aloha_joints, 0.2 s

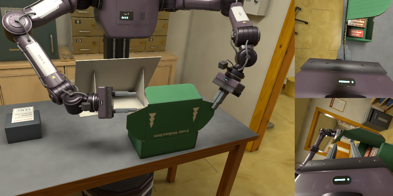R joints 47 59 -97 88 36 43 -45, 515 -131 215, 41 91 10, 40 -8 -91, 44. L joints 95 39 -115 74 -52 31 -139, 585 177 193, 0 -46 -89, -100 1 -1, 2. Torso joints 846. Base. Camera 1181 -409 593, -80 40 -44, 41 91 8
[1.665, 0.684, -2.004, 1.283, -0.916, 0.546, -2.429, 0.02, 0.827, 1.029, -1.695, 1.539, 0.625, 0.746, -0.779, 0.40, 0.846, 0.000, 0.000, 0.000]

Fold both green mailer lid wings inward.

[1.665, 0.674, -2.007, 1.272, -0.919, 0.553, -2.432, 0.01, 1.084, 1.101, -1.830, 1.558, 0.370, 0.845, -0.980, 0.40, 0.846, 0.000, 0.000, 0.000]
